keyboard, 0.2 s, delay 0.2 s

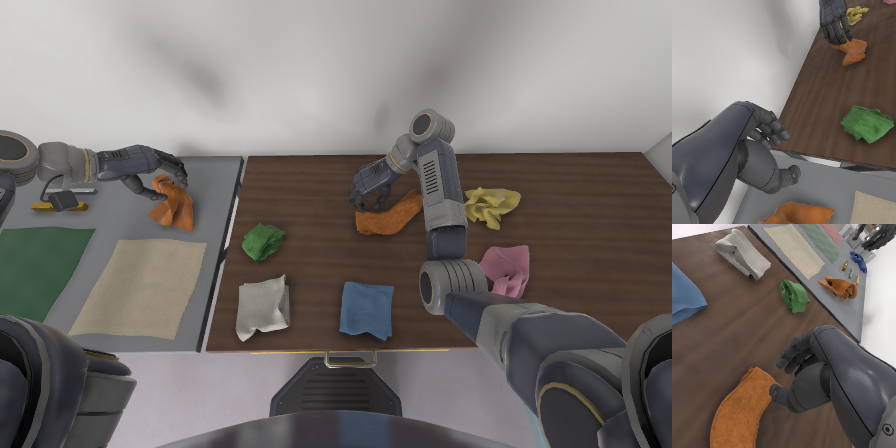R 87 568 416, 3 100 0, -99 3 -15, 22, tips 15 28 124, 21 65 125, 4 65 125, -12 66 122, -28 68 109. L -363 470 392, 19 97 15, -75 24 -61, 36, tips 15 -21 124, 21 -72 125, 4 -72 125, -12 -72 122, -28 -74 109. Base. Head 0 57. Camera 1471, 0 84 54, 100 0 0

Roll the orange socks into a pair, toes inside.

R> d4 w1 j2 x1 L> x1
